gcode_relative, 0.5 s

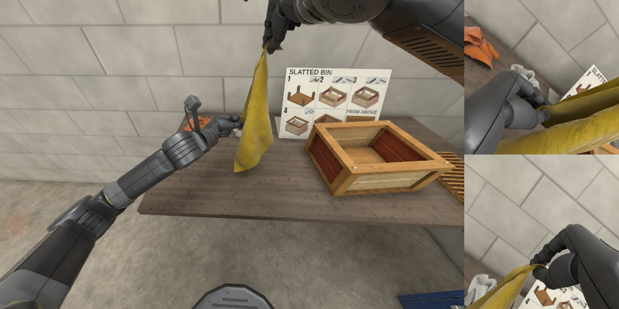R 579 -59 402, 59 9 -80, 79 12 60, 0, tips 13 36 125, 24 46 124, 8 49 126, -10 43 56, -22 42 51. L 585 -4 192, 39 -90 -19, -90 -42 14, 0, tips 13 -40 125, 23 -52 126, 6 -52 126, -10 -42 56, -22 -41 51. Base. Head 3 35. Camera 163 4 468, 71 4 -70, 5 -100 -1

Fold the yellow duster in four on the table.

T1 G91 G1 X-0.4 Y-4.5 Z-1.9
T2 G91 G1 X0.0 Y8.7 Z2.0 A3.8 B-1.1 C-0.8 S0.0
